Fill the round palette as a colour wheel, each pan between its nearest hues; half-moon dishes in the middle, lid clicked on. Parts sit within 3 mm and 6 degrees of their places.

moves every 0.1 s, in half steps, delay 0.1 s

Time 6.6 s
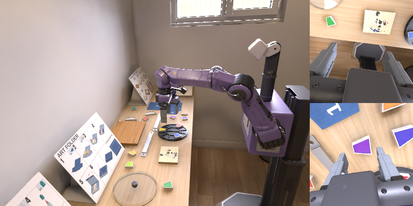C524 R526689628500600501591500459059e607613625 L508625489500600500523500597094e583575451

R500504500
R500526500
R502548499
R502556499498502501500
R502550499
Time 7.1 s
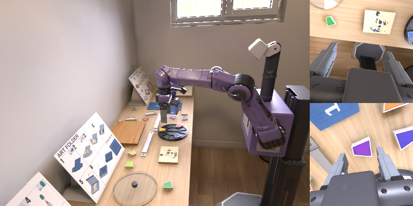C524 R526693628500600501591500459059e606614625 L509625489500600500523500597094e583575451

R500532500
R500514500500500500500
hold
hold
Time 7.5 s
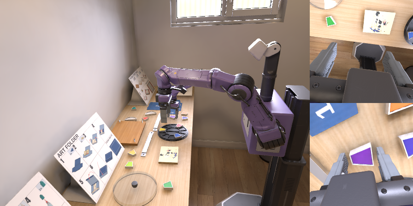C524 R526700628500600500591500459059e605617625 L508625490500600500523500597094e583575451

hold
R502500499500500500460
R502500499500500500460
R500500500500500500460
